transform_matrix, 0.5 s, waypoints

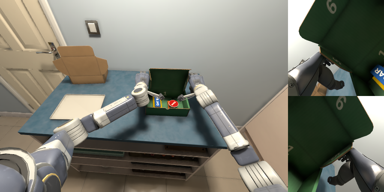R 737 -136 978, 62 -7 -78, 76 30 58, 68, tips 15 5 125, 19 89 125, 4 88 126, -12 89 122, -27 90 108. L 693 145 979, 57 26 -78, -81 5 -58, 68, tips 15 -5 124, 20 -89 125, 4 -88 125, -13 -89 122, -27 -91 109. Base. Head 12 45. Camera 114 17 1463, 69 15 -71, 21 -98 0
right matrix: -0.192 0.757 0.624 0.737 0.951 0.300 -0.070 -0.136 -0.240 0.580 -0.778 0.978; gripper: 0.068; thumb: 0.015 0.005 0.125; index: 0.019 0.089 0.125; middle: 0.004 0.088 0.126; ring: -0.012 0.089 0.122; little: -0.027 0.090 0.108
left matrix: 0.114 -0.813 0.571 0.693 -0.965 0.046 0.258 0.145 -0.237 -0.581 -0.779 0.979; gripper: 0.068; thumb: 0.015 -0.005 0.124; index: 0.020 -0.089 0.125; middle: 0.004 -0.088 0.125; ring: -0.013 -0.089 0.122; little: -0.027 -0.091 0.109
base: 0.000 0.000 0.000
head: 0.211 0.783

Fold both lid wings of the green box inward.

right matrix: -0.244 0.637 0.732 0.683 0.933 0.359 -0.001 -0.138 -0.263 0.683 -0.682 0.942; index: 0.022 0.088 0.125
left matrix: 0.070 -0.714 0.696 0.640 -0.964 0.131 0.231 0.130 -0.257 -0.687 -0.679 0.943; thumb: 0.015 -0.004 0.124; index: 0.022 -0.087 0.126
